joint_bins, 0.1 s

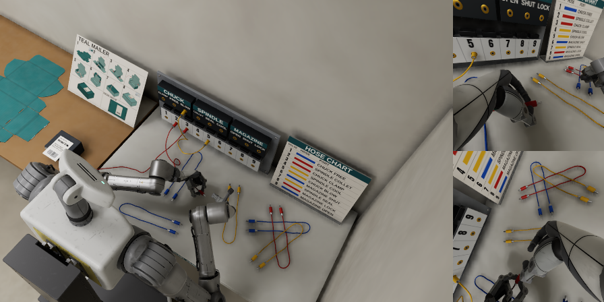R joints 4 29 -19 138 22 -98 141, 514 -221 130, 48 69 -54, 18 -68 -71, 11, tips 16 31 122, 18 70 123, 7 47 80, -11 43 71. L joints 26 17 -56 107 16 -57 79, 529 -119 49, -16 -63 -76, -99 15 8, 1, tips 18 -39 122, 19 -63 124, 7 -48 68, -11 -45 61. Torso joints 773. Base. Camera -204 -547 1715, 49 23 -84, 52 -85 8

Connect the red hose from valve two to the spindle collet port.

128 128 128 128 128 128 128 27 128 128 128 128 128 128 128 128 128 128 128 128 134 127 136 133 139 106 142 1 128 127 128 128 129 127 128 128 128 128 128 128 128 128 128 128
